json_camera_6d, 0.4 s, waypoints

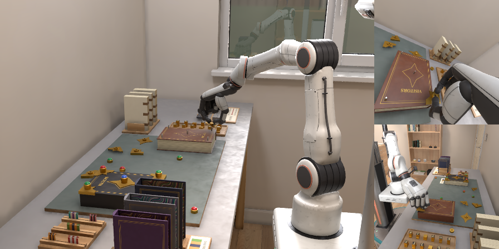R 103 -3 1804, -4 94 33, -77 -24 59, 3, tips 24 47 155, 26 79 157, 9 64 89, -14 61 79, -32 60 72. Base. Camera 1423, 1 -95 -30
{"arm": {"position": [0.103, -0.003, 1.804], "rotation": [-0.636, 0.227, -0.738, -0.771, -0.242, 0.589], "gripper": 0.003, "thumb": [0.024, 0.047, 0.155], "index": [0.026, 0.079, 0.157], "middle": [0.009, 0.064, 0.089], "ring": [-0.014, 0.061, 0.079], "little": [-0.032, 0.060, 0.072]}, "base": [0.000, 0.000, 0.000]}

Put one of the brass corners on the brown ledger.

{"arm": {"position": [0.101, 0.004, 1.802], "rotation": [-0.626, 0.229, -0.746, -0.779, -0.238, 0.580], "gripper": 0.000, "thumb": [0.025, 0.054, 0.151], "index": [0.027, 0.072, 0.153], "middle": [0.009, 0.064, 0.089], "ring": [-0.014, 0.062, 0.079], "little": [-0.031, 0.059, 0.072]}, "base": [0.000, 0.000, 0.000]}
